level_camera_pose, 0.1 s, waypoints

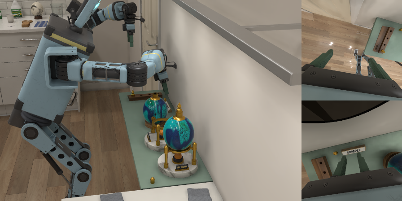R 76 788 1892, 22 97 3, 16 -1 -99, 32. L -132 615 2270, 0 100 0, 17 0 -99, 110. Base. Camera 1694, 0 41 91, 100 1 0
R519697723522597503516499401032 L467654818500600500517500401110 B500500500

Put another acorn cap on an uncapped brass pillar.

R516707738519598502517499401032 B501500500
